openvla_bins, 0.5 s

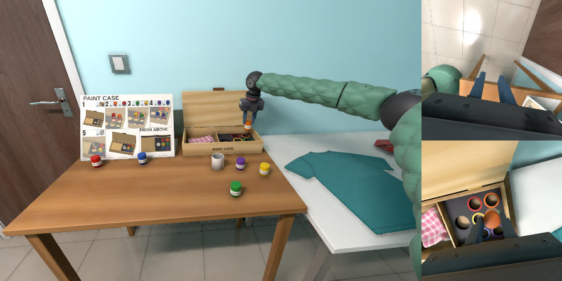R 198 -100 906, -2 80 59, 100 -3 8, 35. L -713 53 510, -1 89 45, -5 -45 89, 29. Base. Camera 1243, 0 -89 -45

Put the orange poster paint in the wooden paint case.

129 119 146 129 128 128 73 128 128 128 128 128 128 66 128 128 128
